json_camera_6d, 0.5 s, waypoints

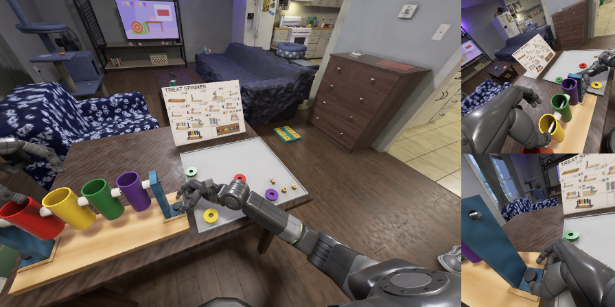R -181 172 588, -77 62 14, -38 -63 68, 24, tips 11 18 124, 15 71 125, 6 43 74, -10 40 66, -22 39 60. L -401 58 345, 21 74 64, -23 68 -70, 60, tips 15 -9 125, 24 -84 126, 6 -85 126, -10 -40 66, -22 -39 60. Base. Head -21 37. Camera 580, 3 -74 -67
{"right": {"position": [-0.181, 0.172, 0.588], "rotation": [-0.508, -0.472, -0.720, -0.379, -0.628, 0.679], "gripper": 0.024, "thumb": [0.011, 0.018, 0.124], "index": [0.015, 0.071, 0.125], "middle": [0.006, 0.043, 0.074], "ring": [-0.010, 0.040, 0.066], "little": [-0.022, 0.039, 0.060]}, "left": {"position": [-0.401, 0.058, 0.345], "rotation": [0.951, 0.004, -0.310, -0.231, 0.677, -0.699], "gripper": 0.060, "thumb": [0.015, -0.009, 0.125], "index": [0.024, -0.084, 0.126], "middle": [0.006, -0.085, 0.126], "ring": [-0.010, -0.040, 0.066], "little": [-0.022, -0.039, 0.060]}, "base": [0.000, 0.000, 0.000], "head": [-0.374, 0.641]}

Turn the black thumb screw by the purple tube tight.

{"right": {"position": [-0.175, 0.190, 0.569], "rotation": [-0.507, -0.474, -0.720, -0.377, -0.630, 0.679], "gripper": 0.021, "thumb": [0.016, 0.022, 0.124], "index": [0.015, 0.072, 0.125], "middle": [0.006, 0.043, 0.074], "ring": [-0.010, 0.040, 0.066], "little": [-0.021, 0.039, 0.059]}, "left": {"position": [-0.403, 0.058, 0.344], "rotation": [0.949, -0.003, -0.316, -0.230, 0.679, -0.698], "gripper": 0.061, "thumb": [0.015, -0.009, 0.125], "index": [0.024, -0.084, 0.126], "middle": [0.006, -0.085, 0.126], "ring": [-0.010, -0.040, 0.065], "little": [-0.022, -0.039, 0.060]}, "base": [0.000, 0.000, 0.002], "head": [-0.373, 0.641]}
